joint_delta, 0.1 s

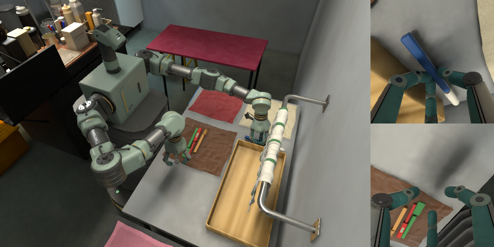R joints 106 41 -100 122 -111 101 47, 411 -170 884, 0 0 -100, -100 -1 0, 49, tips 0 -33 147, 28 16 147, -28 17 147. L joints 83 7 -70 29 -136 97 79, 722 131 808, 17 -12 -98, 4 99 -12, 8, tips 0 18 146, 6 -7 143, -6 -7 143. Torso joints 244. Base. Camera 732 -695 1769, -31 61 -73, 91 42 -4

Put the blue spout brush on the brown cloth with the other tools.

R500500500500500500501501t500500500i500500500m500500500 L516549492603496547526492t500482491i489510492m512510491 B500500500
